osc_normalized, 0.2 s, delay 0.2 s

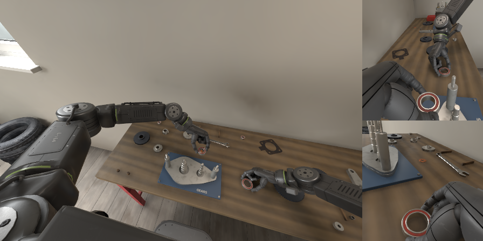R 381 -228 832, -39 43 -82, 74 67 0, 27, tips 13 12 104, 13 68 106, 5 36 62, -8 34 56, -18 33 50. L 419 -1 968, -51 -26 -82, -45 89 0, 18, tips 13 -18 105, 13 -59 105, 5 -38 53, -9 -36 47, -18 -35 43. Base. Camera 132 18 1431, 67 16 -72, 23 -97 0

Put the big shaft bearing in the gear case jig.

[0.000, 0.000, 0.000, 0.000, 0.000, 0.000, 0.75, 0.012, 0.122, -0.028, 0.012, -0.098, -0.028, 0.000, -0.003, -0.020, 0.000, 0.000, -0.019, 0.003, 0.001, -0.008, 0.000, 0.000, 0.000, 0.000, 0.000, 0.000, 0.94, 0.000, 0.000, 0.000, 0.000, 0.000, 0.000, 0.000, 0.000, 0.000, 0.000, 0.000, 0.000, 0.000, 0.000, 0.000, 0.000, 0.000, 0.000]
